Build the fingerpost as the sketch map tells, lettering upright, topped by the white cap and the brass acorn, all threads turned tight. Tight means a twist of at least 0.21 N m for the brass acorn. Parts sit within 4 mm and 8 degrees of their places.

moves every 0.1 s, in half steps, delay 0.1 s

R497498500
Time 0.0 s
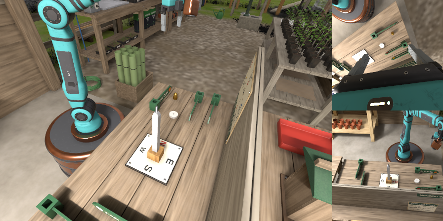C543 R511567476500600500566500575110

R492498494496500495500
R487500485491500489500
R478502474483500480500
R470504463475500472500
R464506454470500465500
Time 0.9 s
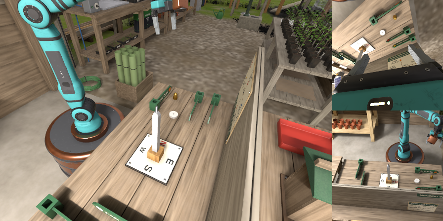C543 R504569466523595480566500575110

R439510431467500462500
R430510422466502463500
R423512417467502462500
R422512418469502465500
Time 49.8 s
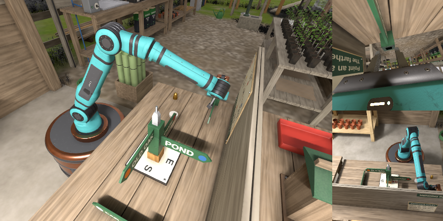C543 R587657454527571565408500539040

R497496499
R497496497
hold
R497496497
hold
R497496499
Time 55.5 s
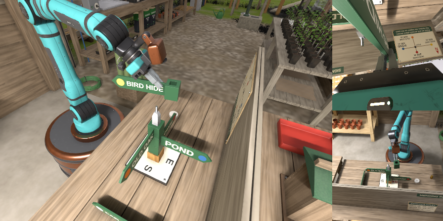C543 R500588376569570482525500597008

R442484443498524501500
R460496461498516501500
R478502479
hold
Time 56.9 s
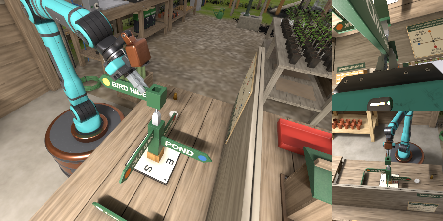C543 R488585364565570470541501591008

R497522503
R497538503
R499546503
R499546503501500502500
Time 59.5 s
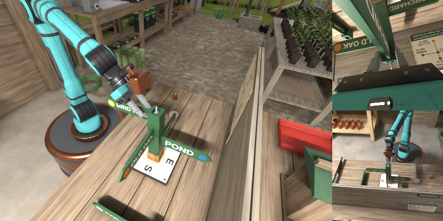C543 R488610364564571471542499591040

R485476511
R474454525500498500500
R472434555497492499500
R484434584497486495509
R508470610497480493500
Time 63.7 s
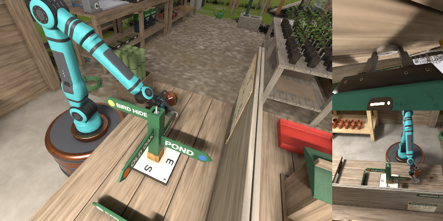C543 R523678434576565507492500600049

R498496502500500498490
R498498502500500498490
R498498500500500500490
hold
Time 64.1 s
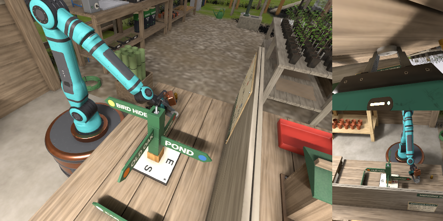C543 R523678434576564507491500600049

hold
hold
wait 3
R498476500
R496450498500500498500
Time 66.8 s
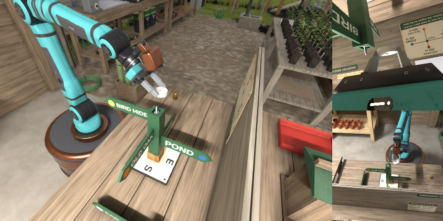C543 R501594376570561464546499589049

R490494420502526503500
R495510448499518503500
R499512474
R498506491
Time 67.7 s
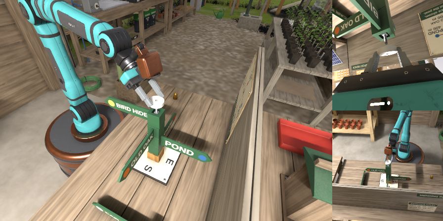C543 R498593359560564453562500579049

R500514503
R500516503
R500518503
R498520501
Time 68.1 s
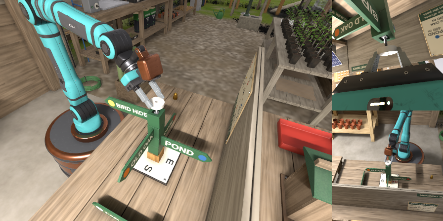C543 R499595360560565453562499579049

R498520501
R498520501
R498518501
R498518501
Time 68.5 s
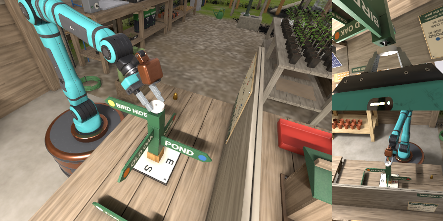C543 R499598360560565453562499579049

R498518501
R498514501
R498510501
hold
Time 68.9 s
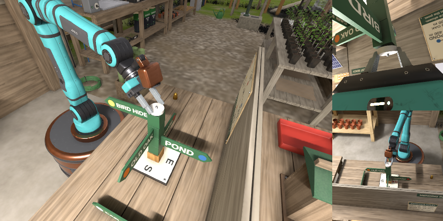C543 R499601360560565453562499579049

hold
hold
R498500501500500503531
hold
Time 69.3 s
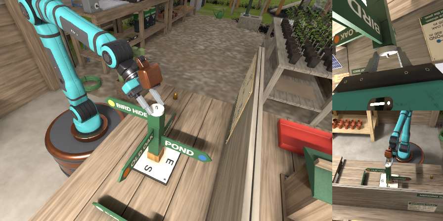C543 R499602360561564453562499579049

R498500501
hold
hold
hold
R485480517500498500500
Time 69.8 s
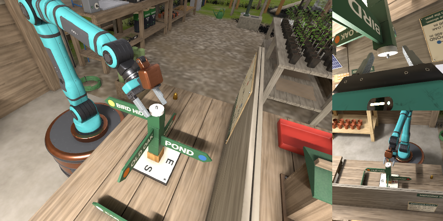C543 R499602360560565453562500579080

R474464538501494502500
R471458579504486505500
R477470614507476509500
R497500637510466513500
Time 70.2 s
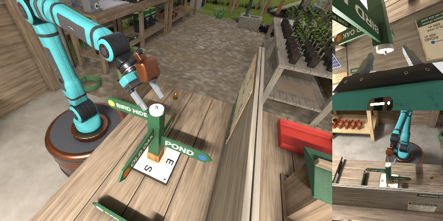C543 R495598366561566456559500581080

R513526645511460516495
R526546647510458520500
R531556645509456520492
R532562644509454522500
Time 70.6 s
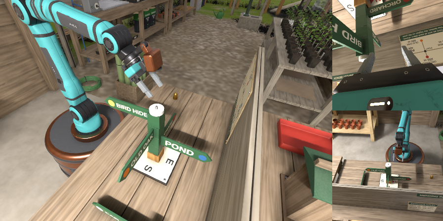C543 R497602388562574472541500591072

R533566642509454522496
R536570640509454525500
R538572637507456525497
R539574635504456526500
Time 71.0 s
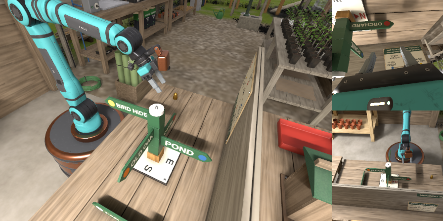C543 R503612410557582490518500598065

R540574631502456526496
R539576631501456528500
R541576629501456528497
R539578625499456530500
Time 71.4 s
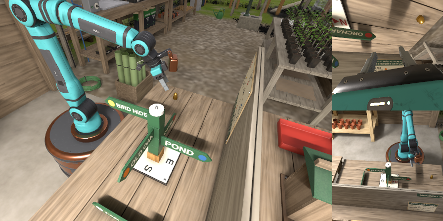C543 R509624431545589502495501600058

R540580622498456530500
R540580619494458531500
R540580616492458531500
R539578612490460530500
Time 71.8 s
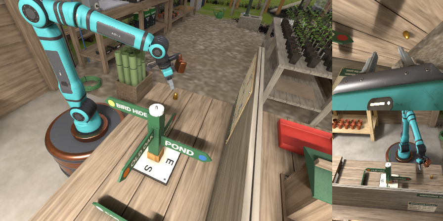C543 R516636450528596508472500596058

R538578609488460530500
R535582604486462531500
R533588596487464529500
R528588577487472525500
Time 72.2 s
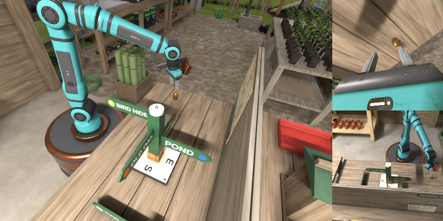C543 R522649467510599505452500588058

R519584555490480517500
R510566533494488510500
R503550517
R500528507
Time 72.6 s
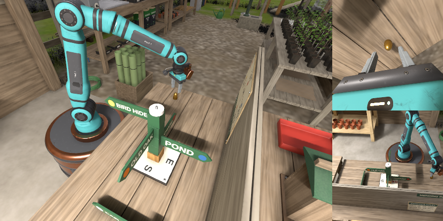C543 R526662476500600500442500581058

R499514502
hold
hold
hold
hold
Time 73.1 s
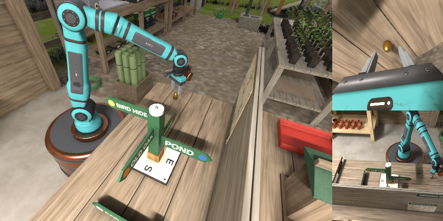C543 R526665476500600500442500581058

hold
R497496498
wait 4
R497514500
R497530500
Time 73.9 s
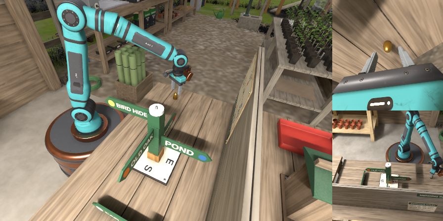C543 R526665476500600500442500581058

R497550500
R499558502
R500556500
R497548500
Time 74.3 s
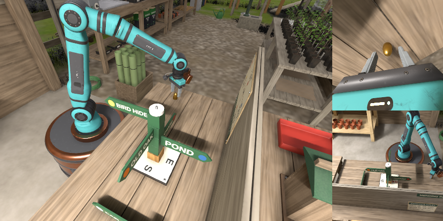C543 R526672476500600500442500581058

R498532499
R497518500
hold
hold
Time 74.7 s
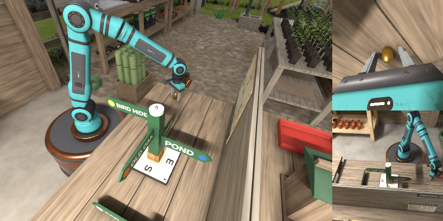C543 R526678476500600500442500581058

hold
R498498499501500498460
R498498499501500498460
R498498499500500500460
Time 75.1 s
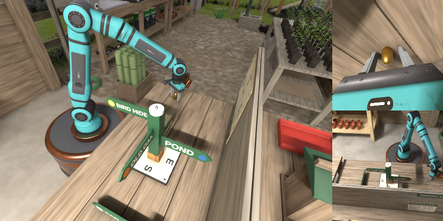C543 R526679476500600500442500581053

R497496500500500500469
hold
hold
hold
R498470496500498500500
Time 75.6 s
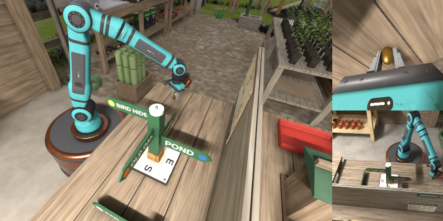C543 R526679476500600500442500581029

R496442492500496500500
R492406477500492500500
R488384459500486500500
R483378435500476500500
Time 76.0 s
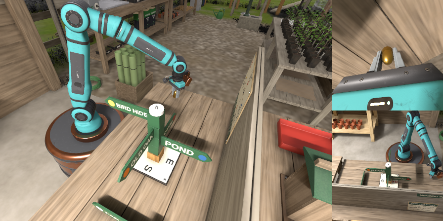C543 R525673475500600500440500580029

R480382418500468500500
R477392403498464499500
R474400395499460499500
R472406390499460499500
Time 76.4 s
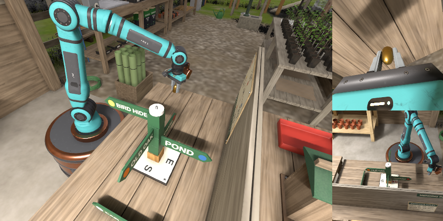C543 R523654464500600501429499570029

R471408386499458501500
R472410387498458501500
R471410386498456501500
R471410384500456500500
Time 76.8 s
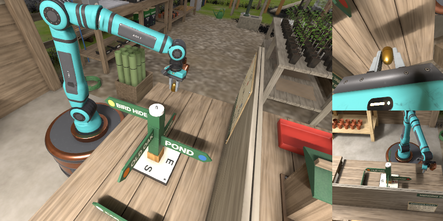C543 R519640446500600501415500553029

R471412384500456500500
R470414382498456501500
R469416381498456501500
R470416380498456501500
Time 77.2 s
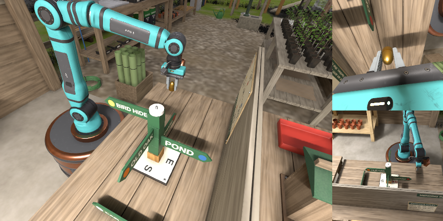C543 R515627428500600501405500531029

R469418380498456500500
R471418379498456500500
R470418381498456500500
R470418380498456500500
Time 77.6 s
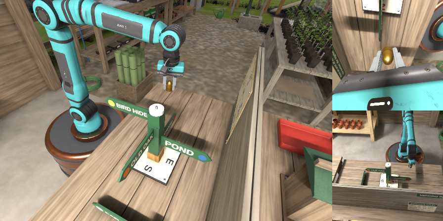C543 R510614409500600501400500507029

R471420380498454500500
R469424376498454500500
R468430374500454500500
R467440370500454500500
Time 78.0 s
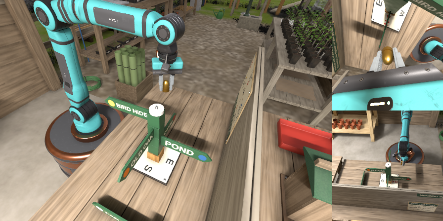C543 R505602391500600500402500482029

R466450370500454500500
R470466382498458499500
R473480397498464499500
R480496425497474501500
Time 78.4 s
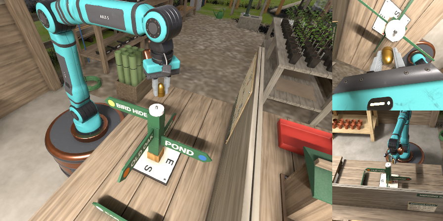C543 R501593370500600501409501458029

R486506450499484502500
R492508474499492502500
R496504491500496500500
hold
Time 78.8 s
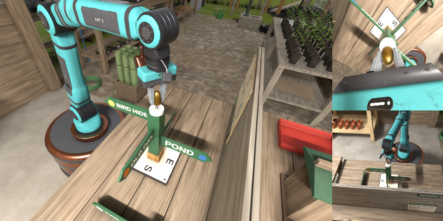C543 R498594360500600500415500448029

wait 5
R499498502
hold
hold
R498502503
R498506503
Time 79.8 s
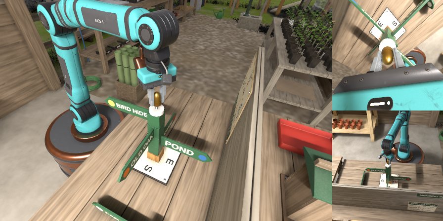C543 R498594360500600500415500447029

R498512503
R499514502
R497514501
R497514501
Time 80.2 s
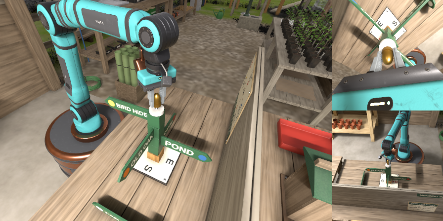C543 R498596360500600501415500447029

R497512501
R499510502500508500500
R499504502500544500500
R499500502500588500500
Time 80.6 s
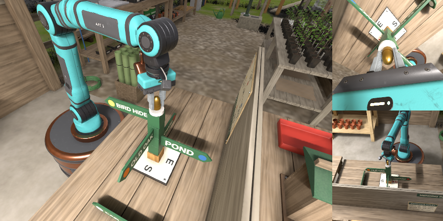C543 R498599360500600500415500448029

R499500502500626500500
R499500502500642500500
R500500502500648500500
R498500502500648500500
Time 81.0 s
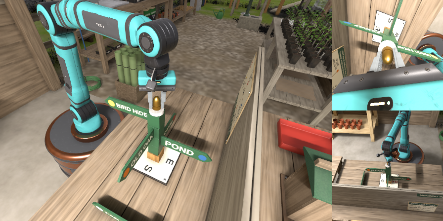C543 R498599360500600500400500500029

R498500502500648500500
R499500503500648500500
R499500503500648500500
R499500501500648500500
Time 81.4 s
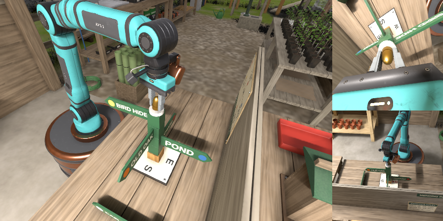C543 R498599360500600500431500572029

R499500502500648500500
R499500502500648500500
R500500502500648500500
R498500502500648500500
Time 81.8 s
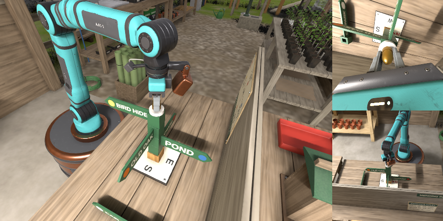C543 R498599360500600500505500600029

R499500502500648500500
R499500503500648500500
R500500503500648500500
R499500502500648500500
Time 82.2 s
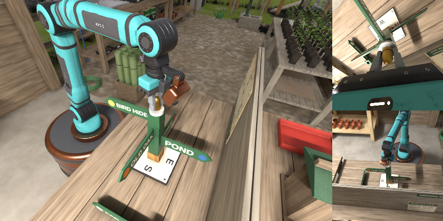C543 R498599360500600500575500566029

R499500502500648500500
R499500502500648500500
R498500502500650500500
R498500502500650500500
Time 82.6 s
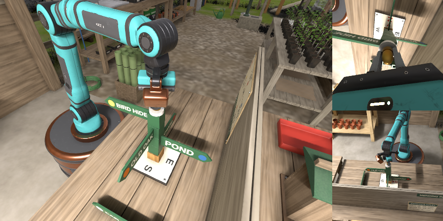C543 R498599360500600500600500491029

R499500502500648500500
R499500503500648500500
R500500503500648500500
R499500502500648500500
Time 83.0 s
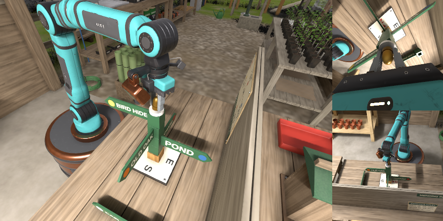C543 R498599360500600500562500421029

R499500502500648500500
R499500502500640500500
R498500502500604500500
R498500502
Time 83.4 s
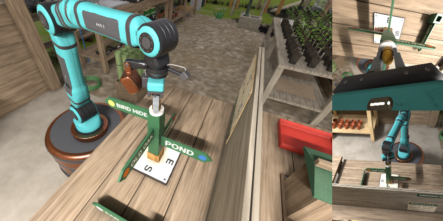C543 R498599360500600500486500401029

hold
hold
R499500503500502500500
hold
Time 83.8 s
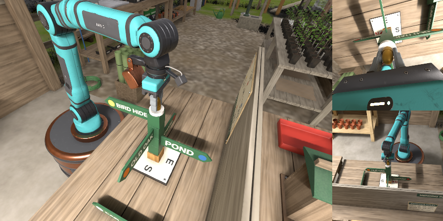C543 R498599360500600500461500408029

hold
hold
R499500503500498500511
hold
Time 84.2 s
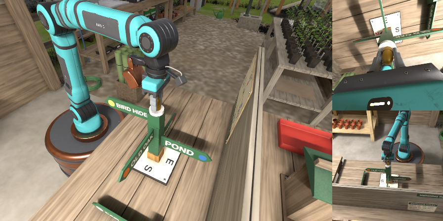C543 R498599360500600500460500408029

hold
hold
R498498501500478500500
R498498501500436500500
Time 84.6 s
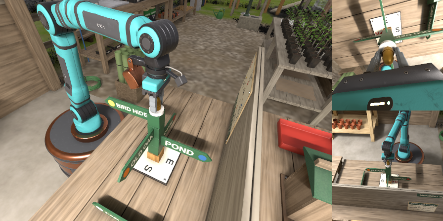C543 R498599360500600500461500408040

R498498501500394500500
R498498501500368500500
R498498500500360500500
R498498502500358500500
